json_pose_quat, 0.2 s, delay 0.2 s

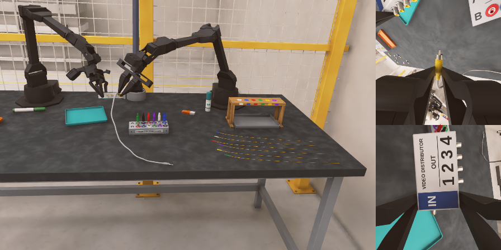R 321 -115 126, 40 31 -86, 92 -7 39, 54. L 447 -26 182, 29 -59 -75, 45 78 -43, 9. Camera 1531 105 553, -90 11 -42, 9 99 5
{"right": {"position": [0.321, -0.115, 0.126], "rotation": [0.028, 0.685, 0.680, 0.260], "gripper": 0.054}, "left": {"position": [0.447, -0.026, 0.182], "rotation": [0.214, 0.179, 0.919, -0.278], "gripper": 0.009}}

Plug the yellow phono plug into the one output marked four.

{"right": {"rotation": [0.030, 0.686, 0.678, 0.263], "gripper": 0.044}, "left": {"position": [0.413, -0.041, 0.179], "rotation": [0.207, 0.115, 0.909, -0.342], "gripper": 0.000}}
